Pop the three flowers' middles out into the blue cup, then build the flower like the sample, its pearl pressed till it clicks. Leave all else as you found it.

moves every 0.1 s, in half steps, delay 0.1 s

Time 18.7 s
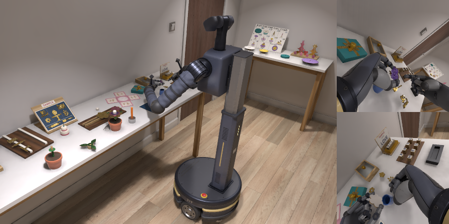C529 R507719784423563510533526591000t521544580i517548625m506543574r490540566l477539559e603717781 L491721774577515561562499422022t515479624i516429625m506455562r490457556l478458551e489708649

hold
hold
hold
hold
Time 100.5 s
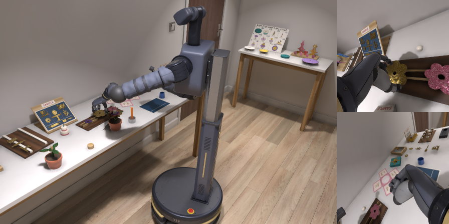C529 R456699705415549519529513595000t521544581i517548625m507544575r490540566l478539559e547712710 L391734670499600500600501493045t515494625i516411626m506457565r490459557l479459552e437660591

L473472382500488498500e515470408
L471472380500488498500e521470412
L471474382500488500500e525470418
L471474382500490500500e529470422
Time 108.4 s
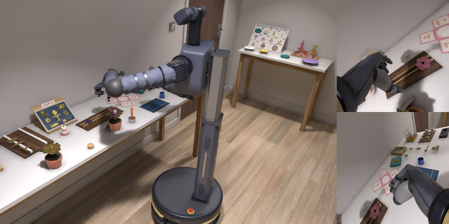C529 R456699705415549519529513595000t521544581i517548625m507544575r490540566l478539559e547711710 L401706673499600500577501437055t515501625i515405626m506457574r490459566l478461560e435645578

L531558592500526500500
L521580562500514500500
L512580534
L506562510
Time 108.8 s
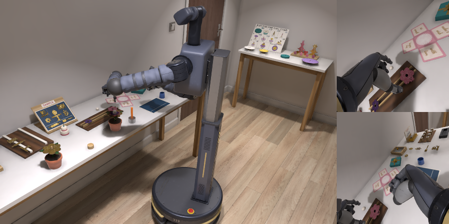C529 R456699706415549519529513595000t521544581i517548625m507544575r490540566l478539559e547711710 L407719693499600500565501424055t515501625i515405626m506457574r490459566l478461560e434653596

L502536500502500502500e504512506
L500514498e500502500
hold
hold
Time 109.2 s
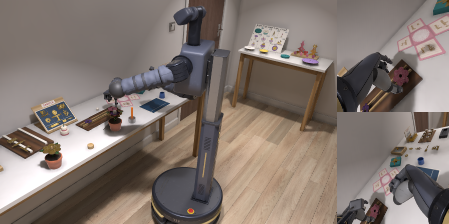C529 R456699705415549519529513595000t521544581i517548625m507544575r490540566l478539559e547712710 L408728695498600501565502424055t515501625i515405626m506457574r490459566l478461560e435657599

hold
hold
L498516500t500496500i500504500
L498534500
L498540502500502498500t500496500i500504500
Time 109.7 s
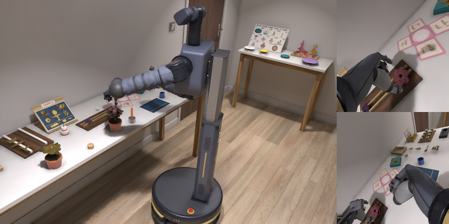C529 R456699705415549519529513595000t521544581i517548625m507544575r490540566l478539559e547712710 L408729695498600501565502424054t515500625i515406626m506457574r490459566l478461560e436658599

L498538502t500496500i500504500
L500532500i500504500
L500524500t500496500i500504500
L500512500t500497500i500504500
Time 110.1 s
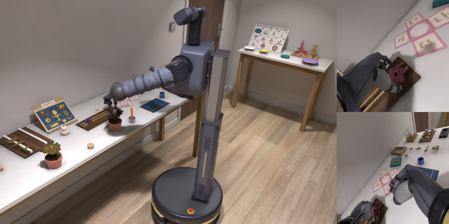C529 R456699705415549519529513595000t521544581i517548625m507544575r490540566l478539559e547712710 L408738695499600501564501423046t515495625i515412626m506457574r490459566l478461560e437662601

Lt500497500i500504500
L500500500t500497500i500504500
Lt500497500i500504500
Lt500497500i500505500
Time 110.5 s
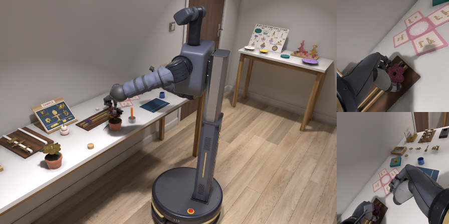C529 R456699705415549519529513595000t521544581i517548625m507544575r490540566l478539559e547712710 L408739695499600501564501423040t515491625i515417626m506457574r490459566l478461560e438663601

Lt500497500i500505500
Lt500498500i500503500
Lt501489499i501510499m500500498r500500498l501499498
Lt501481498i502518497m500500497r500500497
Lt501478497i502521496m500500497l501500497
Lt501477496i502523495m500500497r500500497l501500497
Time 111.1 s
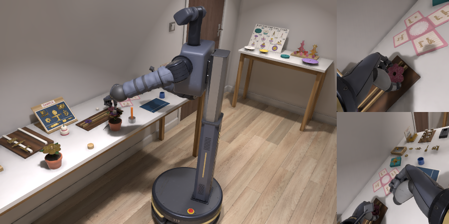C529 R456699705415549519529513595000t521544581i517548625m507544575r490540566l478539559e547712710 L408739695499600501564501423035t515488624i515421625m506456572r490459564l479460558e438663601

Lm500500497r500500497
L500496500m500500497r500500497l500500498
L498480496m500500497r500500497l500500498
L496462486500496500500
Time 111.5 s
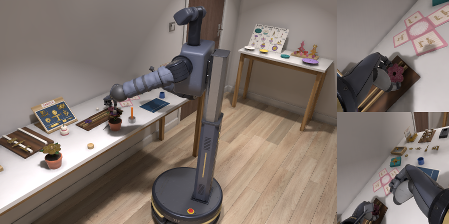C529 R456699705415549519529513595000t521544581i517548625m507544575r490540566l478539559e547712710 L408739695499600501564501423034t515488624i515422625m506456568r490460561l479460555e438663601

L488448458500484500500m500500497r500499497l500499498e490470456
L479440426500472500500
L471436406500466500500
L469438398500462500500m500499498r500499498l500499498
